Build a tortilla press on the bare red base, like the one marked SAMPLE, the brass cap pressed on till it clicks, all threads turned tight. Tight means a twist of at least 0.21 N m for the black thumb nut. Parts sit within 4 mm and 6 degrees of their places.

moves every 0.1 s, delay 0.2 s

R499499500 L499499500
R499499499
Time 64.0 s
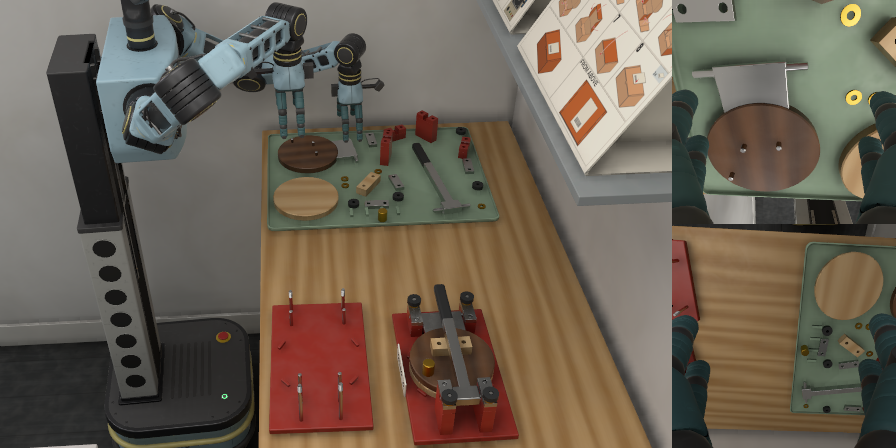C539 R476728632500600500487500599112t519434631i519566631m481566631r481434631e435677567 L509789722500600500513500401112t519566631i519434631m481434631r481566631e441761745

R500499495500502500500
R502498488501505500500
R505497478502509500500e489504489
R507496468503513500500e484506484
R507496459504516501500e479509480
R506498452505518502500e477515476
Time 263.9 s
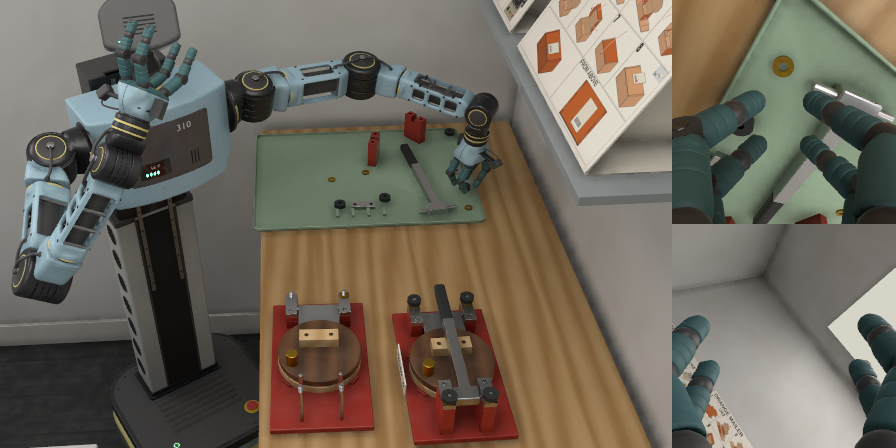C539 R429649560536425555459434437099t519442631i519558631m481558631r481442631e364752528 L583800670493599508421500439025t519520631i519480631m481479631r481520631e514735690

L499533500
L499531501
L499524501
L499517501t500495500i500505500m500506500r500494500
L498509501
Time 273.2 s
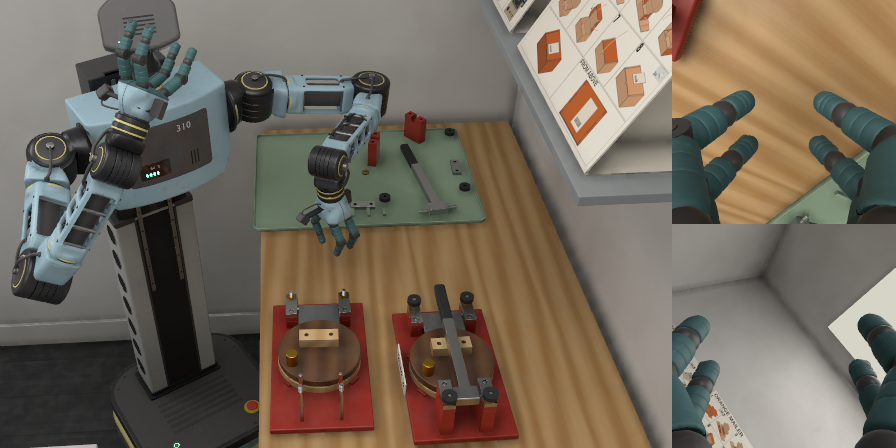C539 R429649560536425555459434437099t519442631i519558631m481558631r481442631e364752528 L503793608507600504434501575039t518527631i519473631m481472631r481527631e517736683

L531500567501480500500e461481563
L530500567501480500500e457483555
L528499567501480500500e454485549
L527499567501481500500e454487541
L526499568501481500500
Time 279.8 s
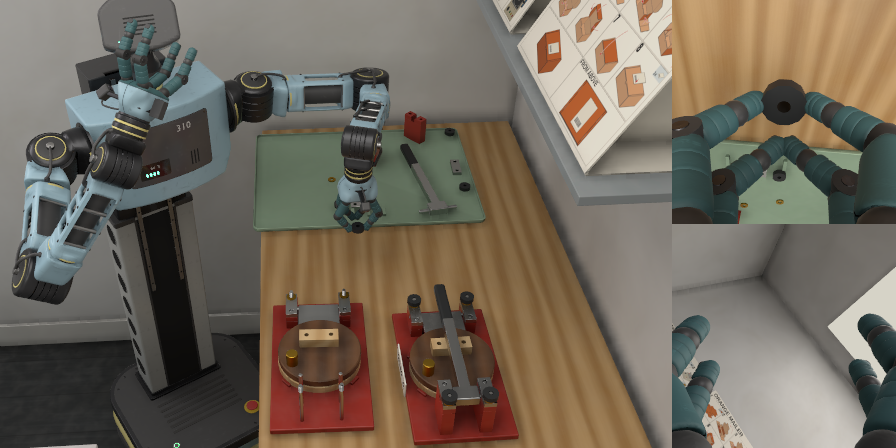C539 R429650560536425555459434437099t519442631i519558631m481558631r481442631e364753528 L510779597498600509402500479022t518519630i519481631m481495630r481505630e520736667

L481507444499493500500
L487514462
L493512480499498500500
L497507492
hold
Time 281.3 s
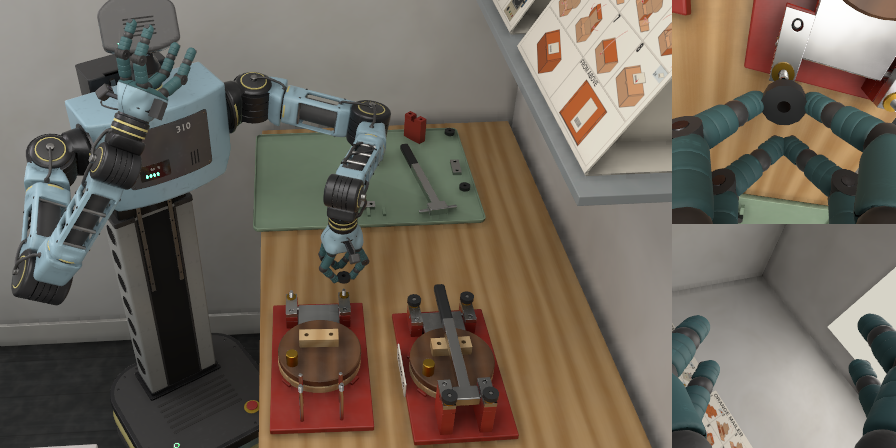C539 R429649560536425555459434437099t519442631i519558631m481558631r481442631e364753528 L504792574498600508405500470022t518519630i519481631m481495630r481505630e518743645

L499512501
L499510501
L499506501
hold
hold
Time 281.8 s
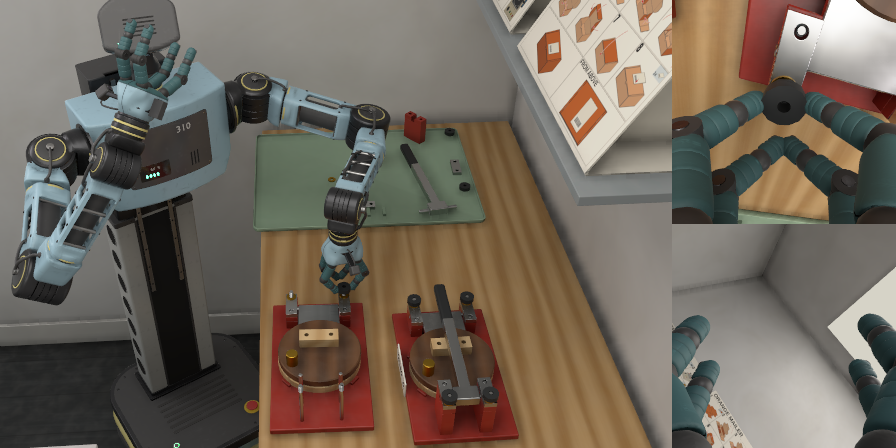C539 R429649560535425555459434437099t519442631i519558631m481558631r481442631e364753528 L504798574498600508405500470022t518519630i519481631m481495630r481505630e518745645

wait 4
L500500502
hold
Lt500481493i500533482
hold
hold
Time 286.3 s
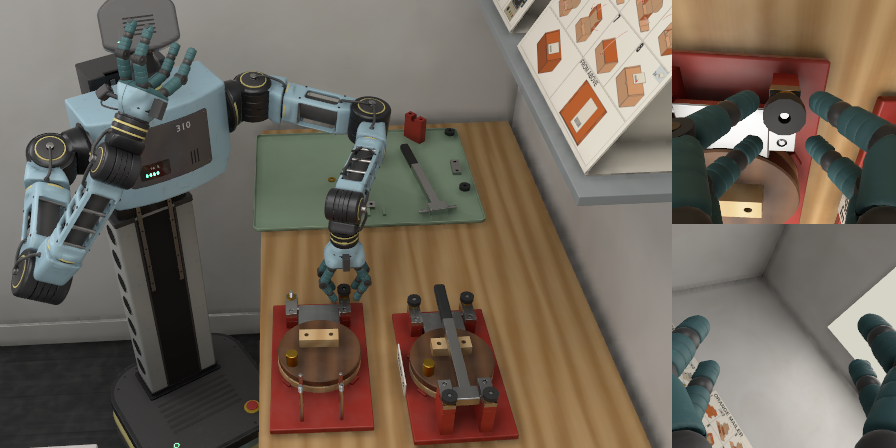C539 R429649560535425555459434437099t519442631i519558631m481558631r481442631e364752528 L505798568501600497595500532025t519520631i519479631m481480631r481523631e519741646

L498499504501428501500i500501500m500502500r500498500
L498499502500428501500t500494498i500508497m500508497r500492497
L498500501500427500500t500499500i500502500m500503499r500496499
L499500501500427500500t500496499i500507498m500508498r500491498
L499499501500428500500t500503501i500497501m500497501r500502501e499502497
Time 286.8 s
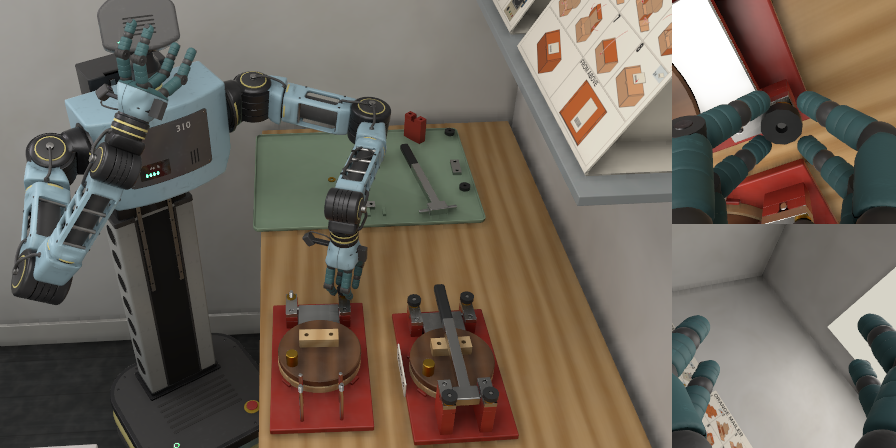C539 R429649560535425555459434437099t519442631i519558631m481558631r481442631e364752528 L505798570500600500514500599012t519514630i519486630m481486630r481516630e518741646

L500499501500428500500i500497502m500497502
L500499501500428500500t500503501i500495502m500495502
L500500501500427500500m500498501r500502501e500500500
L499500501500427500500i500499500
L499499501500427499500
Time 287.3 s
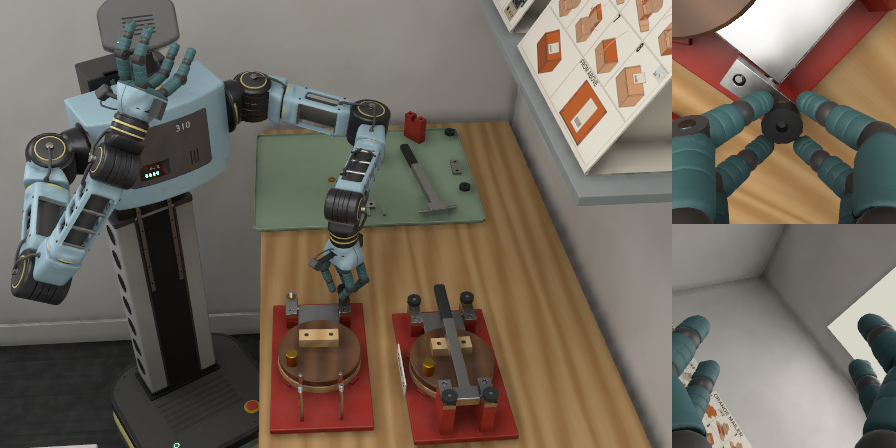C539 R429649560535425555459434437099t519442631i519558631m481558631r481442631e364752528 L505798570500600500418500557016t519516631i519484631m481484631r481516630e518742646

L499499500500428499500
L499499501500428499500t500495500i500505500m500505500r500495500
L499499501499428500500e500502501
L499500501499431500500t500495500i500505500r500495500
L499500501500452500500t500496498i500506497m500507497r500494497
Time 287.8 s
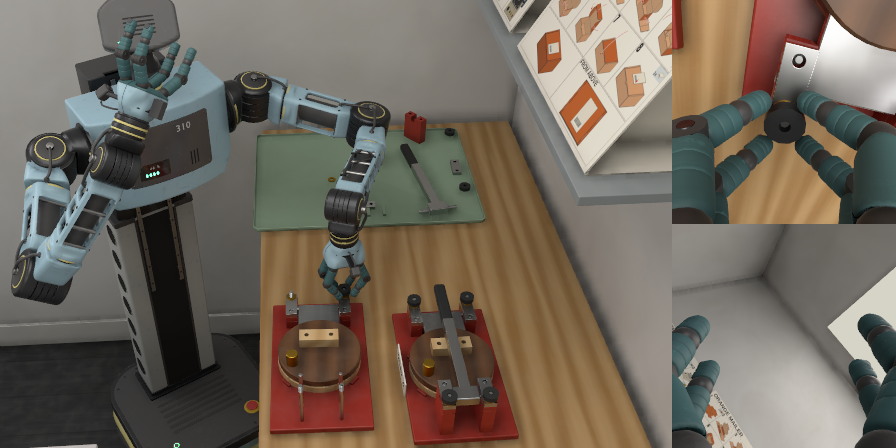C539 R429649560535425555459434437099t519442631i519558631m481558631r481442631e364752528 L505798570500600500412500452013t519514631i519485631m481486631r481514631e518744646

L500500501500475500500t500491496i500513494m500514494r500487494
Lt500493497i500509496m500510496r500491496
Lt500494498i500508497m500507497r500492497
L499498501t500496499i500505498m500505498r500494498
L499498501500505500500t500497499m500504498r500495498
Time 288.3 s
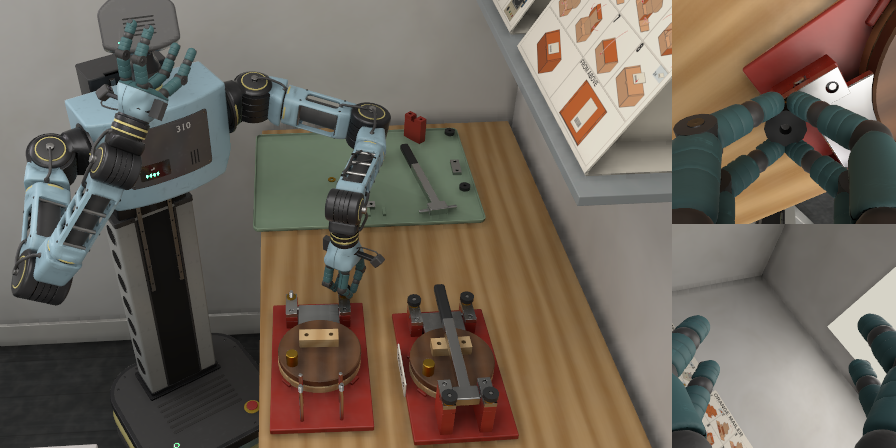C539 R429649560535425555459434437099t519442631i519558631m481558631r481442631e364752528 L505799570500600500450500414000t519509629i519493629m481494629r481508629e518744646

L499498501500525500500i500504499m500504499
L499499501500548500500i500503499m500503499r500496499
L499499501500564500500t500498500
L499499501500571500500e500496498
L499499501500572500500t499498499
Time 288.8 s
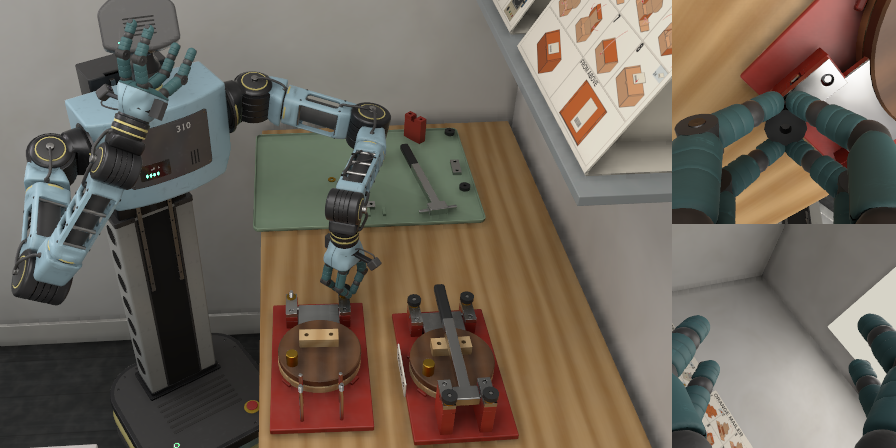C539 R429649560535425555459434437099t519442631i519558631m481558631r481442631e364752528 L505799570500600500422500437000t519509630i519492630m481494629r481508630e518744646

L499499502500573500500t499498499i500504499m500502499
L499499502500573500500t499499500i500502500m500501500r500497500
L499499502500573500500m500500501r500499500e501494500
L499499502500572500500t499500500i500501500
L499499502500572500500t500501500m500499500r500501500
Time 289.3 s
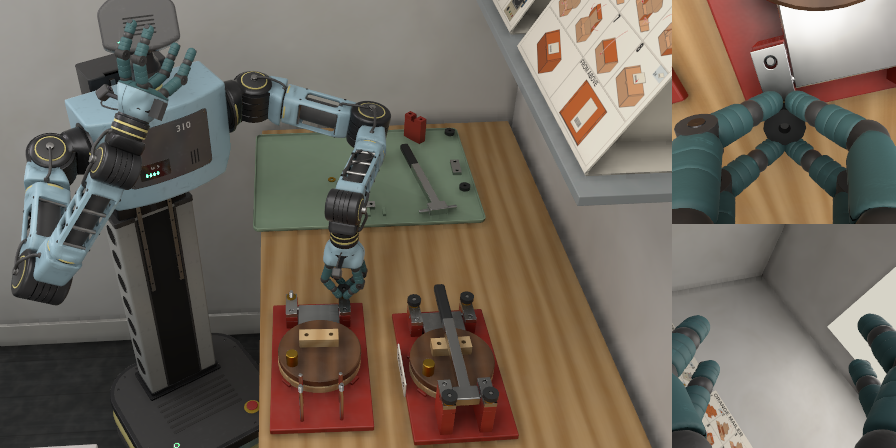C539 R429650559535425555459434437099t519442631i519558631m481558631r481442631e364752528 L505798570500600500409500541002t519508630i519491630m481493630r481508630e518742646

L499500502500573500500i500501500
L499500502500573500500m500499500
L499500502500573500500
L499500501500572500500i500501499r500501500e500496498
L499500501500572500500m500499500
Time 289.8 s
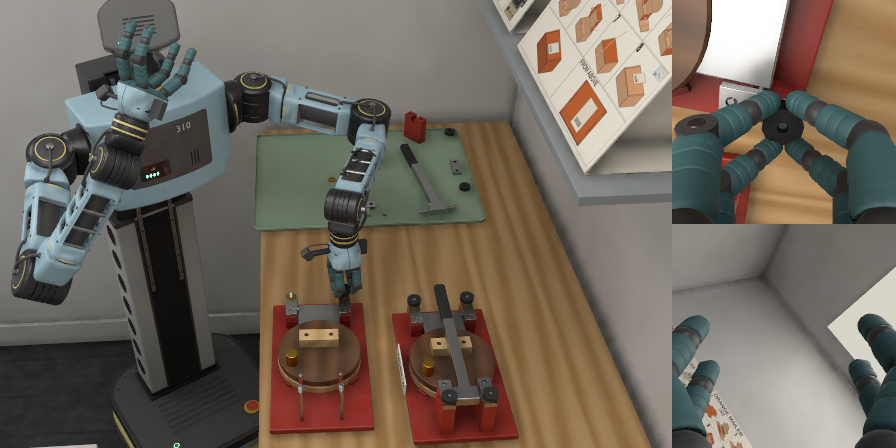C539 R429649560535425555459434437099t519442631i519558631m481558631r481442631e364752528 L505798570500600500496500600003t519509630i519490631m481491630r481508630e518742646

L499499501500573500500t500501501
L499500501500573500500i500501500
L499500501500573500500
L498499502500573500500e500496498
L498499502500573500500
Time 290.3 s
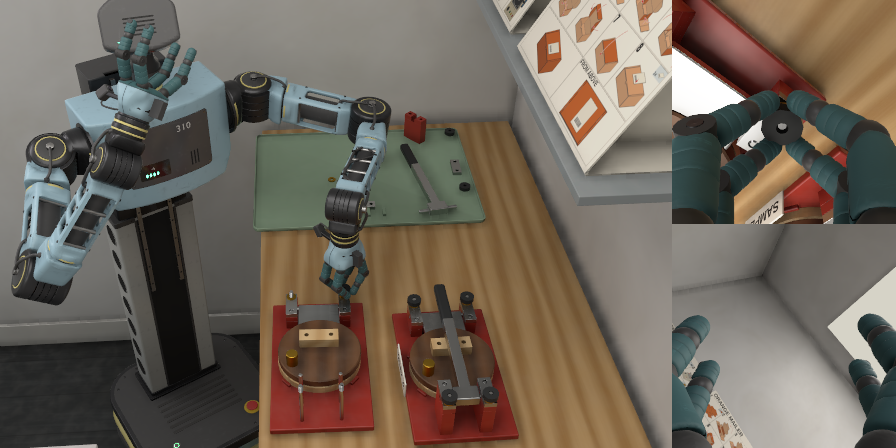C539 R429649559535425555459434437099t519442631i519558631m481558631r481442631e364752528 L505799570500600500587500549005t519510631i519489631m481491630r481509630e519741646

L499499502500572499500
L499500502500572499500
L499500502500572499500
L499500502500573500500e500497499
L499499502500573500500t500502500i500499500m500497501r500502501
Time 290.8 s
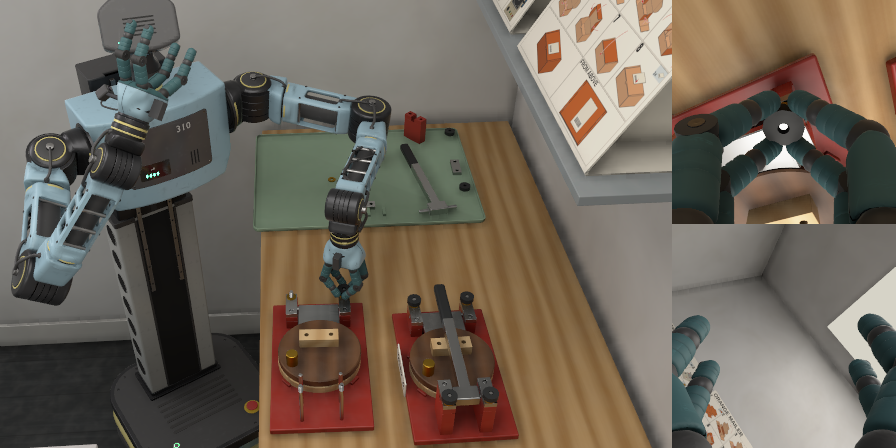C539 R429649559535425555459434437099t519442631i519558631m481558631r481442631e364752528 L505799570500600500583500444004t519510631i519490631m481492630r481510630e519740646

L500499502500565500500t499504500i500496500m500494501r500504501
L500499501500524500500t499506500i500494500m500492501r500505500
L500500501500477500500r500505500
L499500501500444500500t500504500r500504500e500499499
L499500501500431500500t500501500r500502500
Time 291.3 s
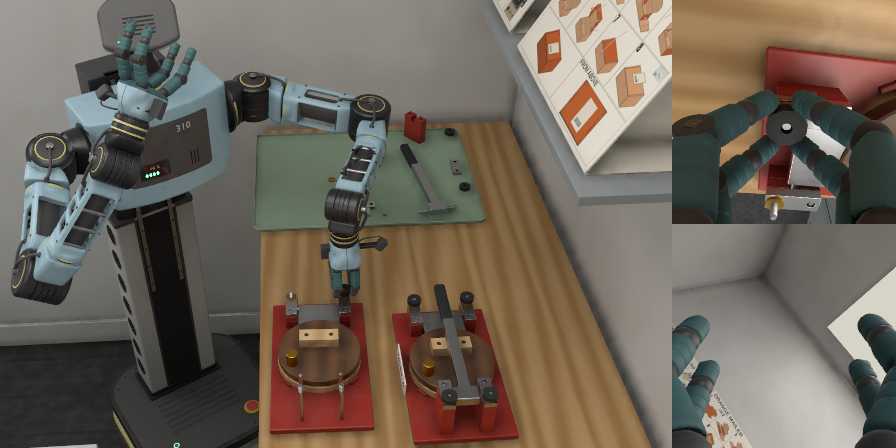C539 R429649560535425555459434437099t519442631i519558631m481558631r481442631e364752528 L505799570500600500518500402013t518515631i519486631m481486631r481514631e519739646

L499499501500428500500
L499499500500427500500
L499499500500427500500
L499499500500427500500e499501497
L499500501500428500500
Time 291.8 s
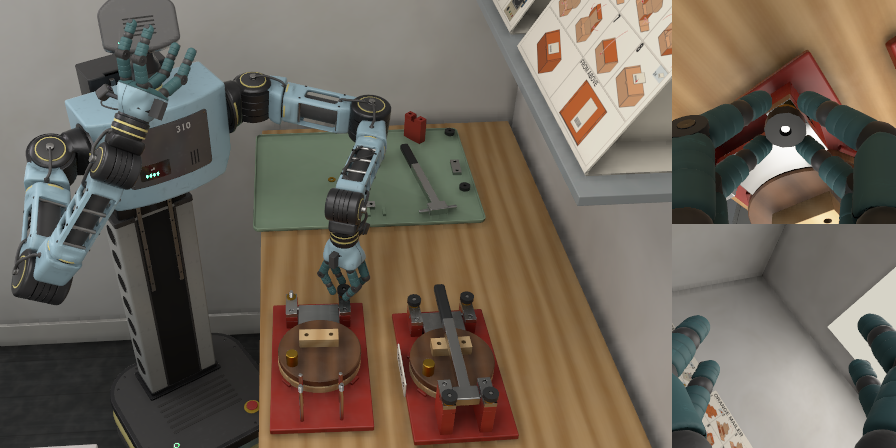C539 R429649560535425555459434437099t519442631i519558631m481558631r481442631e364752528 L505799570500600500594500466017t518517631i519484631m481484631r481517631e519740646

L499499501500428500500
L499500501500428500500
L499499501500427500500e499502497
L500500501500427500500
L500499501500427500500
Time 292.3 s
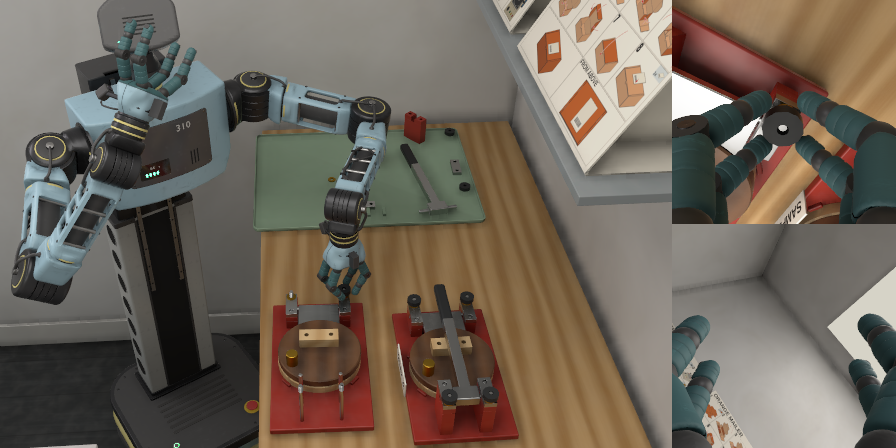C539 R429649560535425555459434437099t519442631i519558631m481558631r481442631e364752528 L505799570500600500573500569017t518517631i519484631m481484631r481517631e518741646

L499499501500428500500e500501500
L499499501500428500500
L499499501500428500500
L499499501500427500500
L499500501500427500500e499503498
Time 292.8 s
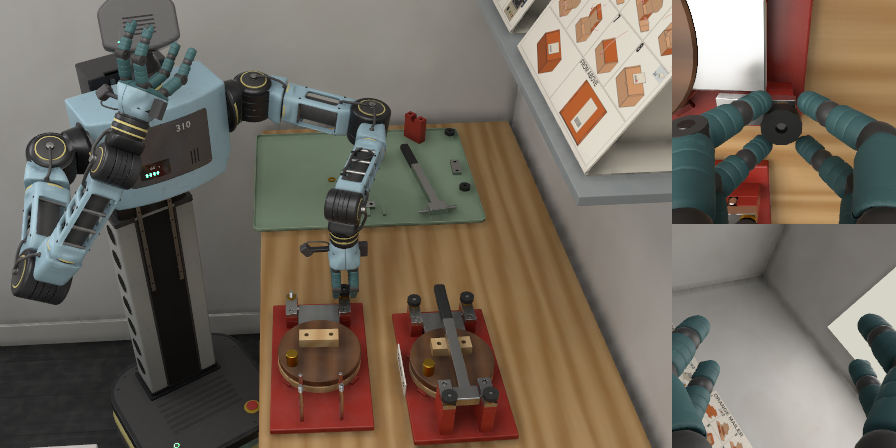C539 R429649560535425555459434437099t519442631i519558631m481558631r481442631e364752528 L505799570500600500471500596017t518517631i519484631m481484631r481517631e518742646

L499500500500428500500
L500500500500428500500
L500499501500428499500e500501500
L499499501500427499500
L499499501500427499500t500495500i500505500m500505500r500495500
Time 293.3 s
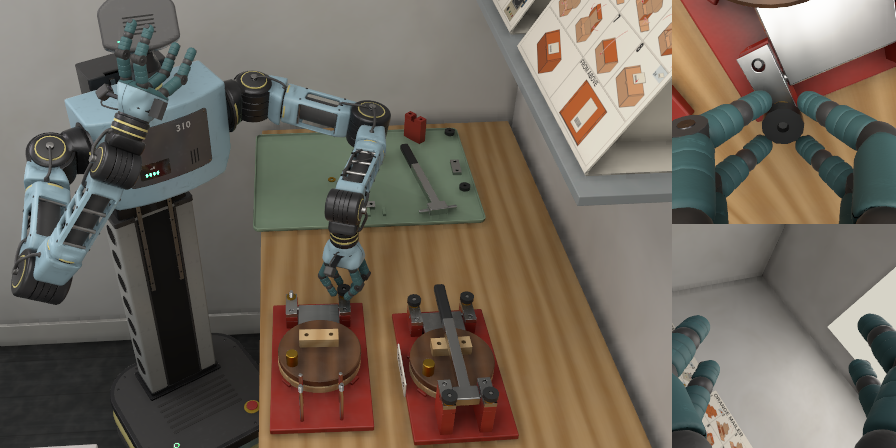C539 R429649560535425555459434437099t519442631i519558631m481558631r481442631e364752528 L505799570499600500401499517017t518517631i519484631m481484631r481517631e518743646

L499499501500428500500
L499500501500432500500t500495500m500505500r500495500
L499500501500452500500t500495498i500507497m500507497r500493497e500500500
Lt500490496i500513494m500514494r500486494
L500499501500492499500t500489495i500515493m500514493r500486493
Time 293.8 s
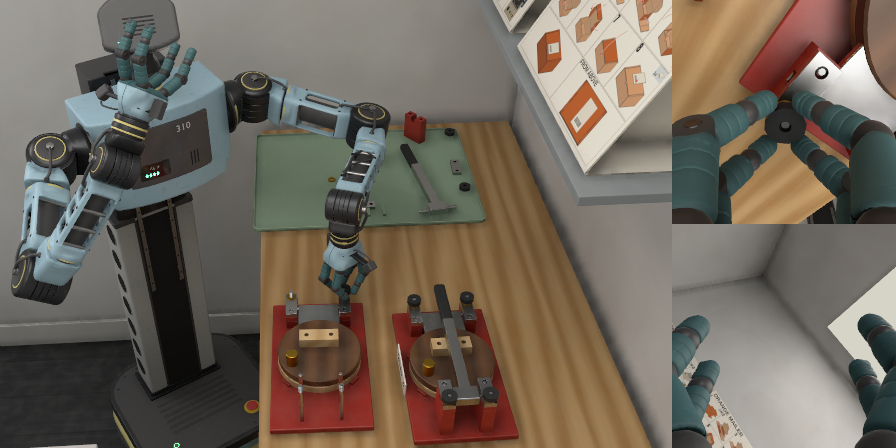C539 R429649560535425555459434437099t519442631i519558631m481558631r481442631e364752528 L505799570499600500438500421009t518513632i519488631m481488631r481512631e518744646

Lt500492496i500510495m500507496r500492496
Lt500496498i500506497m500503498r500495498
L499498501500504500500t500499500i500502499m500501500r500498499
L499498501500525500500m500501500
L499499501500548500500
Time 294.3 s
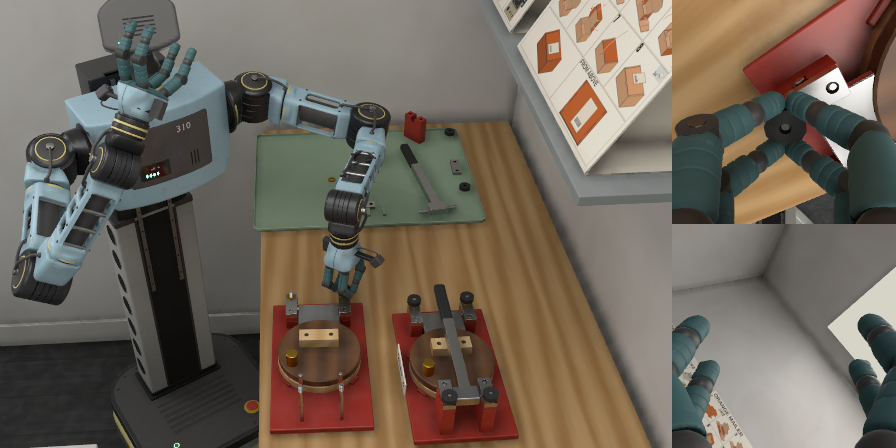C539 R429649560535425555459434437099t519442631i519558631m481558631r481442631e364752528 L505799570500600500449500414000t519509629i519492629m481493628r481508629e518744645

L499499501499564500500
L499499502499570500500t499498499i500504498m500502499
L499499502500572500500r500496498e500496498
L499499502500573500500i500505498m500503499
L499499502500573500500
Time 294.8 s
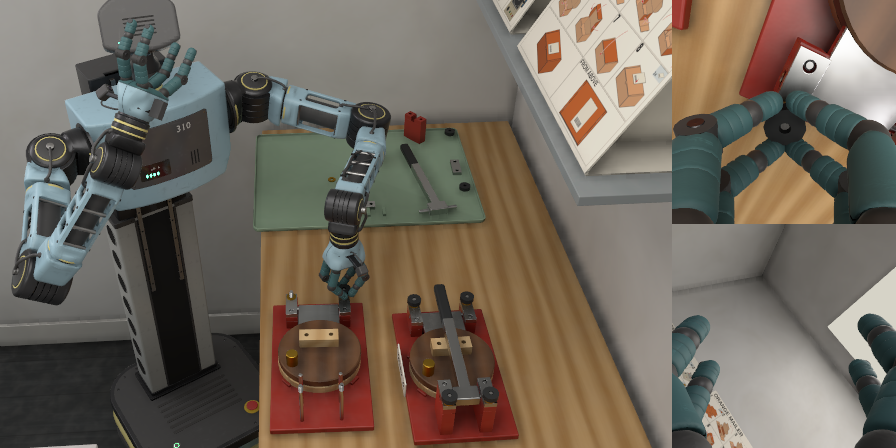C539 R429649560535425555459434437099t519442631i519558631m481558631r481442631e364752528 L505799570500600500403500475002t519509630i519491630m481493629r481508629e518743646

L499499502500573500500
L499499502500573500500e500496497
L499499502500573500500
L499499502500572500500
L499499502501572500500
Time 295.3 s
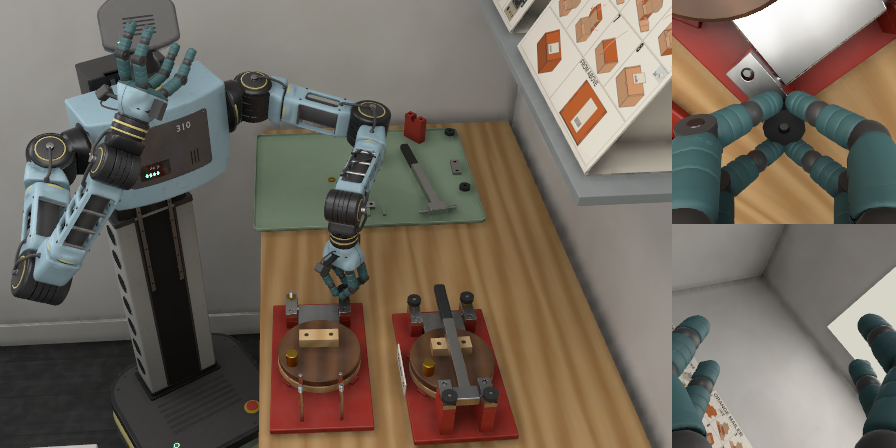C539 R429650559535425555459434437099t519442631i519558631m481558631r481442631e364752528 L505799570500600500435500576001t519509630i519491630m481493629r481508629e518742646

L499499502501572500500e500496498
L499499502500573500500
L499499502500573500500
L499499502500573500500
L499499502500573500500
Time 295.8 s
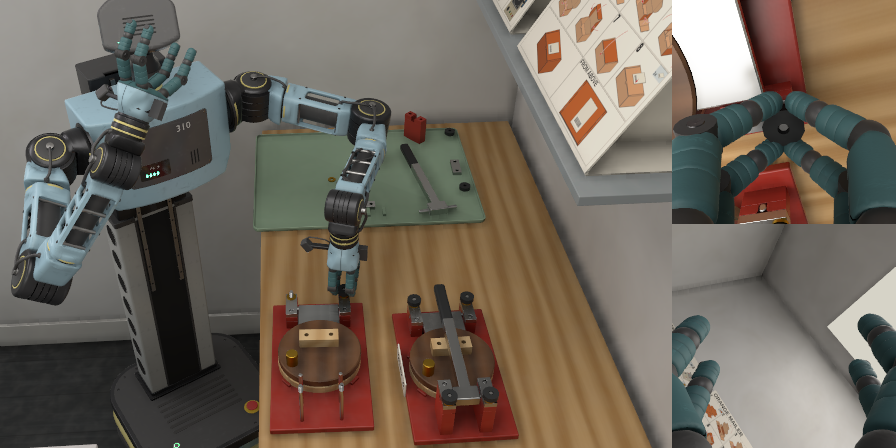C539 R429649559535424555459434437099t519442631i519558631m481558631r481442631e364752528 L505799570500600500539500592001t519508630i519491630m481493629r481507629e519741646

L499499502500573500500e500496498
L499499502500572500500
L499499502500572500500
L499499502500572499500
L500499502500573499500
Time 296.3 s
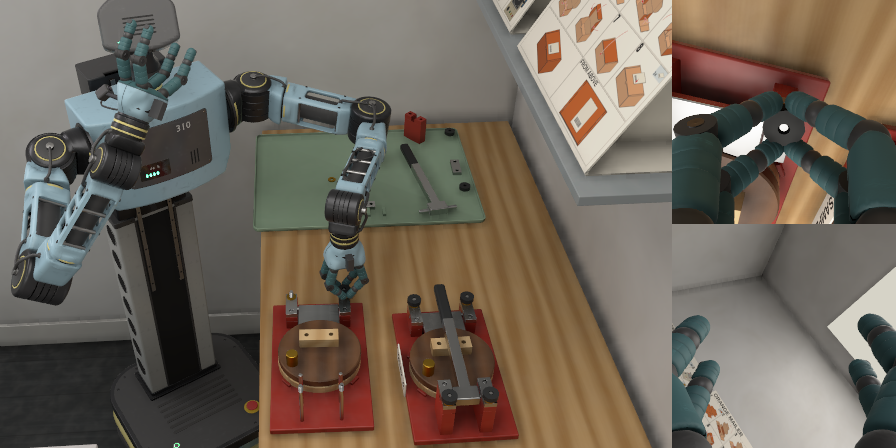C539 R429649559535425555459434437099t519442631i519558631m481558631r481442631e364752528 L505799570500600500600501506001t519508630i519491630m481493629r481508629e519740646

L500499502500573499500e500496498
L500499502500573500500t500498499
L500499502500572500500t500500499i500502499m500500499r500499500
L500499502500564500500t500504501i500496501m500495501r500504501
L500499502500523500500t500507501i500492501m500491502r500508502
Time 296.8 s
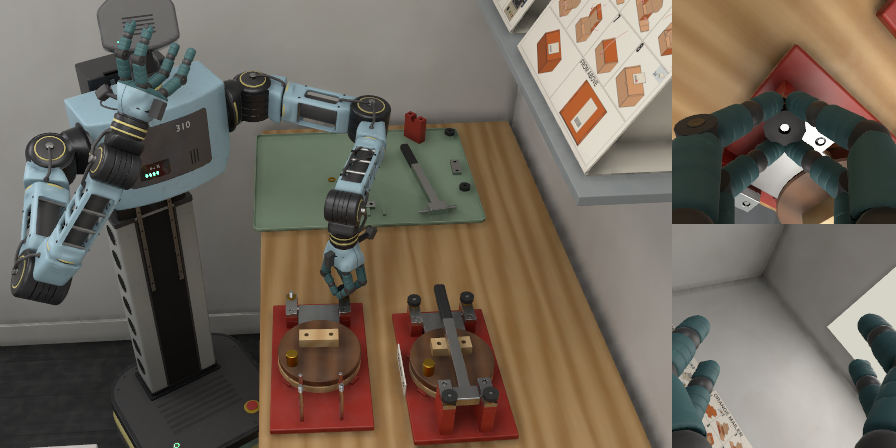C539 R429649559535425555459434437099t519442631i519558631m481558631r481442631e364752528 L505799570500600500550500413001t519509630i519492629m481493629r481508629e519739646

L500499502500477500500t500507502i500492502m500490503r500508502e500499499
L500499501500444500500t499506501i500494501m500491502r500507502
L499499500500431500500t499502501i500498501m500496501r500505501
L499499500500428500500i500499500m500499500r500504501
L499499501500428500500t500499500r500501500e499502497
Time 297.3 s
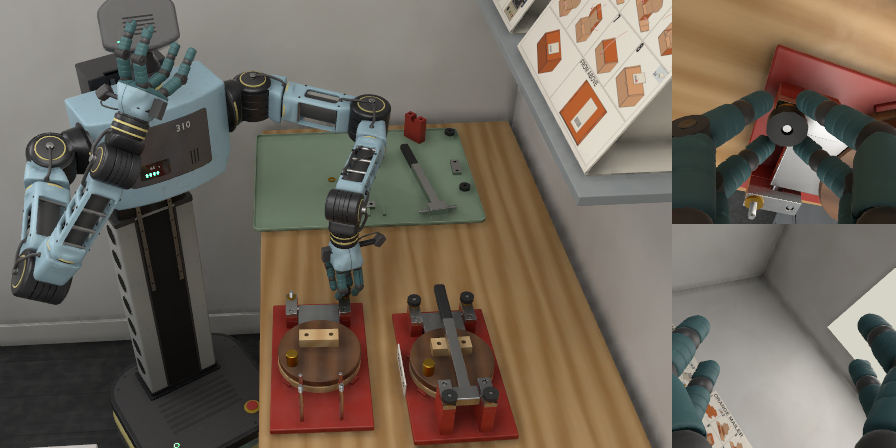C539 R429649560535425555459434437099t519442631i519558631m481558631r481442631e364752528 L505799570500600500553500415017t519517631i519484631m481484631r481516631e519739646

L499500501500428500500r500499500
L499499501500427500500
L499499501500427500500r500498500e500500499
L499499501500427500500
L499500501500428500500
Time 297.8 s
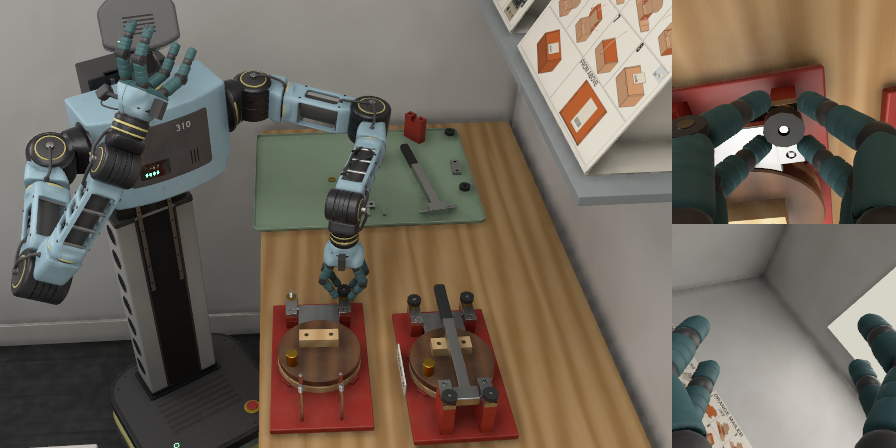C539 R429649560535425555459434437099t519442631i519558631m481558631r481442631e364752528 L505799570500600500599500510017t518516631i519483631m481483631r481517631e519740646

L499499500500428500500
L499499500500428500500
L499500501500428500500e499501497
L500500501500427500500
L500499501500427500500
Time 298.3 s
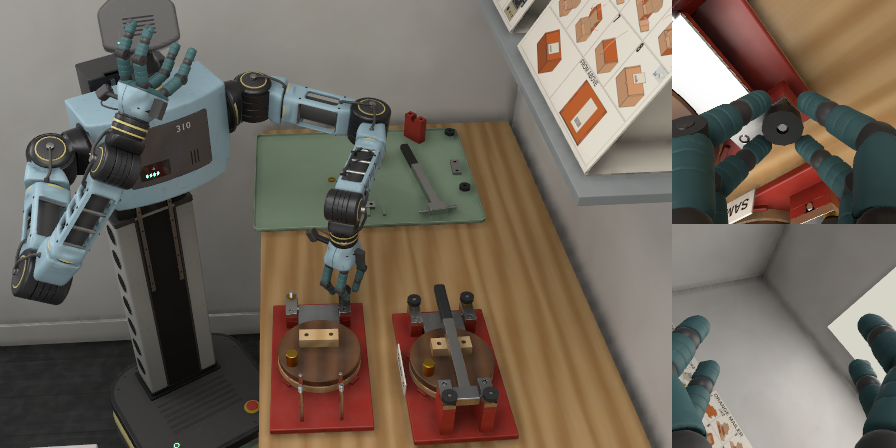C539 R429649560535425555459434437099t519442631i519558631m481558631r481442631e364752528 L505799570500600500536500593017t518516631i519483631m481483631r481516632e518741646

L499499501500427500500
L499499501500428500500e500501500
L499500501500428500500
L500500501499428500500
L499500501500428500500
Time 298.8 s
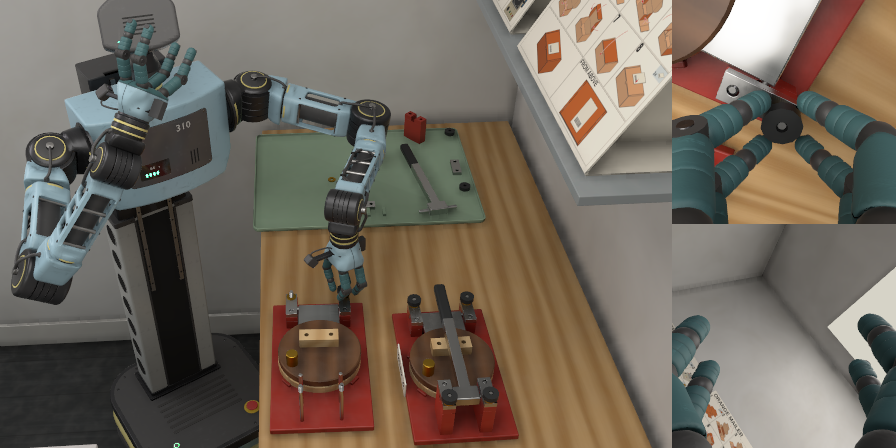C539 R429649560535425555459434437099t519442631i519558631m481558631r481442631e364752528 L505799570500600500432500574017t518516631i519483631m481483631r481516632e518742646

L499499501500427500500
L499499501500427499500e499501497
L499499501500427499500t500494500i500505500m500505500r500494500
L499499501500428499500
L499500501500432500500i500505500m500505500
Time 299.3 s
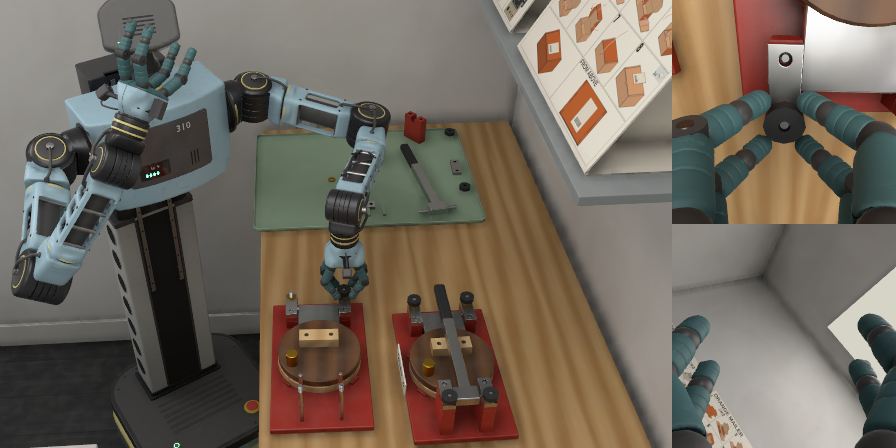C539 R429649560535425555459434437099t519442631i519558631m481558631r481442631e364752528 L505799570500600500404500472017t518516631i519484631m481483631r481516632e518743646

L500500501500452500500t500497498i500504498m500504498r500495497
Lt500495497i500506497m500506497r500493496
L500500501500492500500t500496498i500504498m500503498r500496498
Lt500493498i500506498m500507498r500493498
Lt500490497i500511496m500511496r500489496
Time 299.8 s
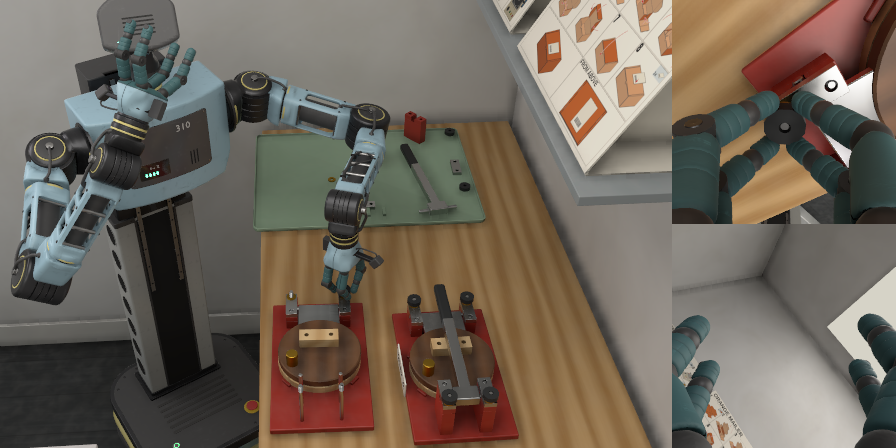C539 R429649559535425555459434437099t519442631i519558631m481558631r481442631e364752528 L505799570500600500449500414006t518512631i519490630m481490630r481509630e518745646

L500499502500504500500t500488495i500514494m500513494r500486493
L500499502500525500500t500491496i500511495m500509496r500489495e501494499
L499499502500548500500t500498499i500503499m500502499r500496498
L499498501500565500500t499499500i500501499m500501500r500497499
L499498501500571500500t499500500m500499500r500498499
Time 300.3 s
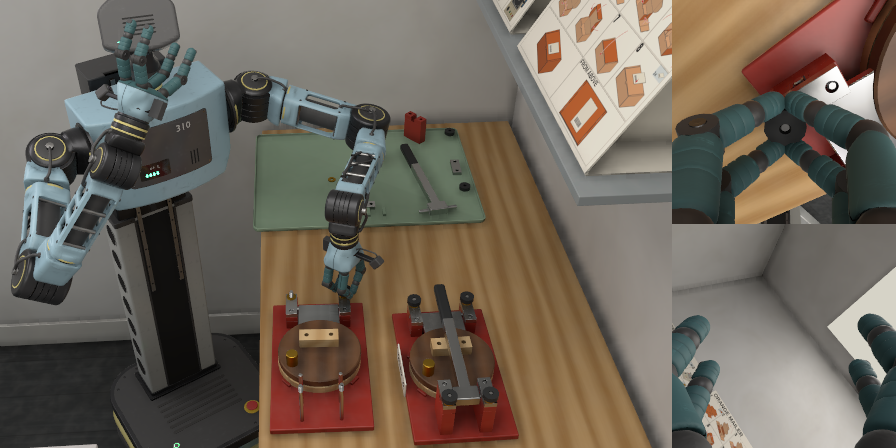C539 R429650559535425555459434437099t519442631i519558631m481558631r481442631e364752528 L505799570500600500436500423000t519507629i519493629m481494629r481507630e518744646

L499499502500573500500i500501500
L499499502499573500500t499500500i500501500m500499500r500499499
L499499502500572500500i500500501m500499501r500499500e501494501
L499499502500572500500
L499499502500572500500t500501500
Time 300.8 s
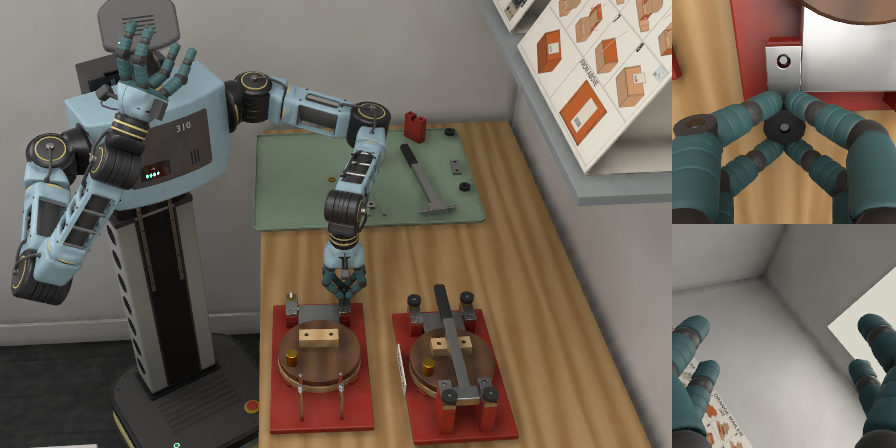C539 R429649559535425555459434437099t519442631i519558631m481558631r481442631e364752528 L505799570500600500402500520002t519508630i519491630m481492629r481508630e518743646

L499499502500573501500i500500499m500499500r500501500
L500499502500573500500m500498500
L499499501500573500500t499502501i500499500
L499500501500573500500t499501501i500501500m500499500r500499500e500496498
L499500501500572500500t500499500i500505499m500503499r500497499
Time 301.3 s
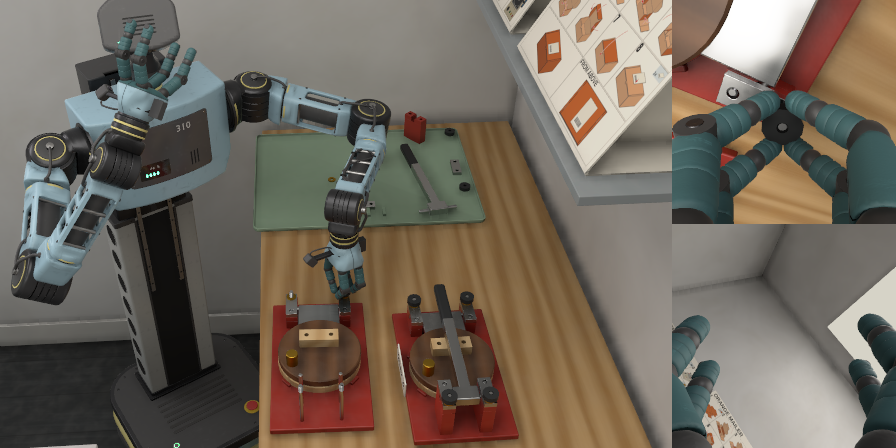C539 R429649560535425555459434437099t519442631i519558631m481558631r481442631e364752528 L505799570500600500474500596003t519508630i519489630m481491630r481508630e518742646

L499499501500572500500t500498499i500505498r500496499
L499499501500572500500r500497499
L499499501500573500500t500499500i500502499m500501500r500499500
L498500501500573500500t499500500e500495497
L498499502500573500500i500501500
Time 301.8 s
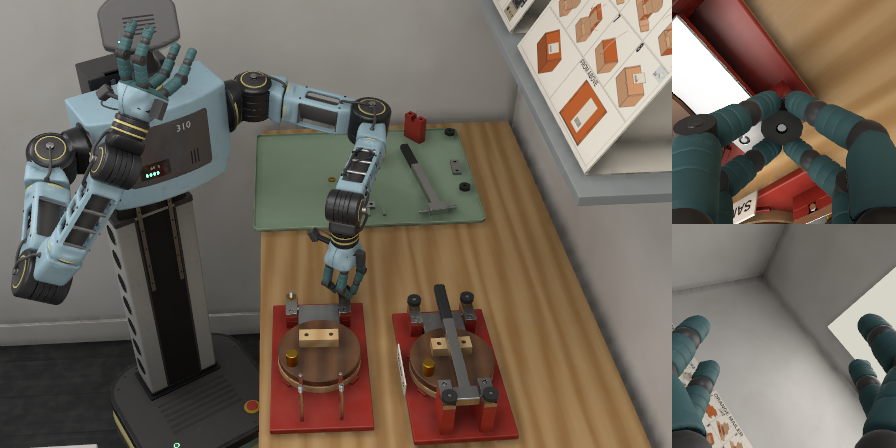C539 R429650559536425555459434437099t519442631i519558631m481558631r481442631e364752528 L505799570500600500574500567002t519508630i519490630m481491630r481507630e518741646

L498499502500573500500m500500501r500501500
L499500502500573499500t500501500m500499500
L499500502500572499500i500499500
L499500502500572500500m500499500
L499500502500572500500t500499500i500499500e500496498
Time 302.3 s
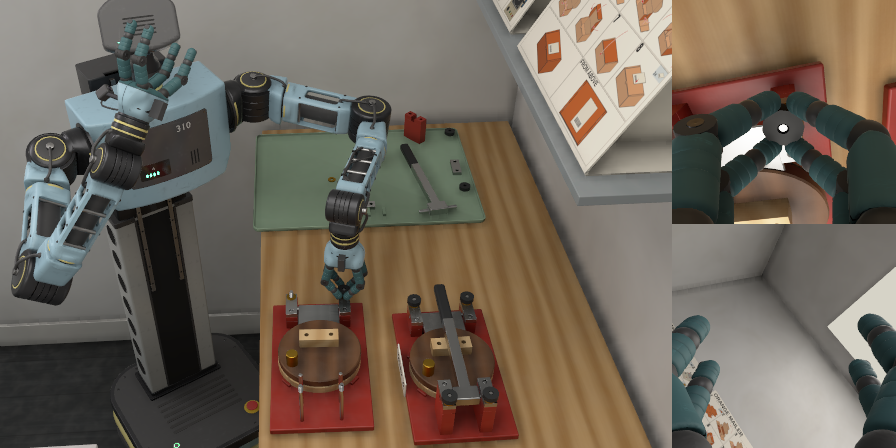C539 R429649559535425555459434437099t519442631i519558631m481558631r481442631e364752528 L505799570500600500593500463004t518510630i519490630m481491630r481509630e519740646

L499500502500573500500t500501500i500499500m500497501r500501500
L500499502500565500500t500504500i500496500m500494501r500504500
L500499502500524500500t500506501i500495501m500493502r500506501
L500500501500477500500m500493501r500506501
L499500501500443500500t500504500r500505500
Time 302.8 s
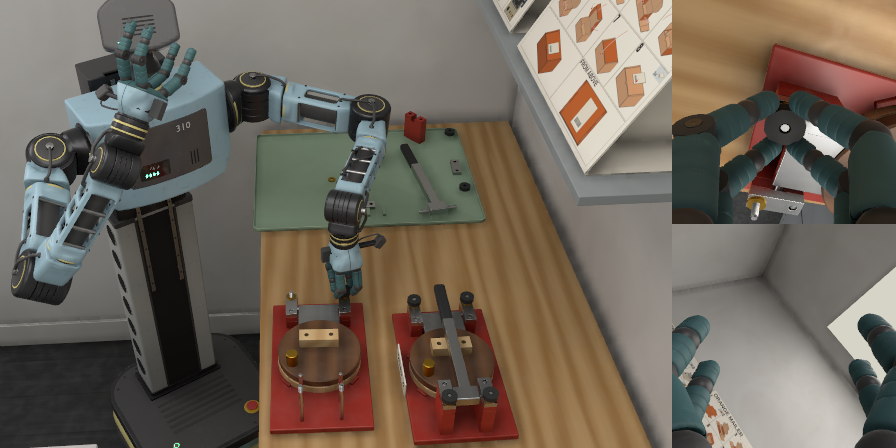C539 R429649560535425555459434437099t519442631i519558631m481558631r481442631e364752528 L505799570500600500516500401009t519512630i519487631m481488630r481511631e519739646

L499500500500431500500t500501500i500498500m500498500r500504500e500500500
L499499501500428499500r500503500
L499499501500428499500r500501500
L499499501500427500500r500499500
L499499500500427500500
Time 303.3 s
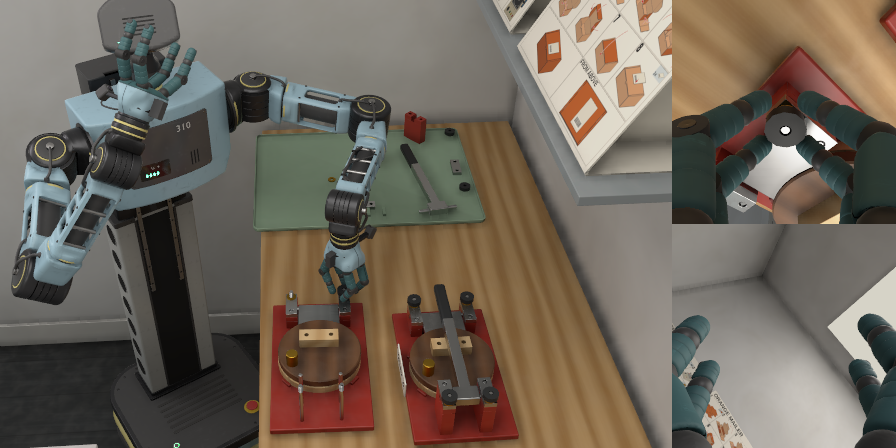C539 R429649560535425555459434437099t519442631i519558631m481558631r481442631e364752528 L505799570500600500585500447017t519516631i519484631m481483631r481518631e519739646

L500500501500427500500e499502497
L499500501500428500500
L499499501500428500500
L499499501500428500500e500500500
L499499501500428500500
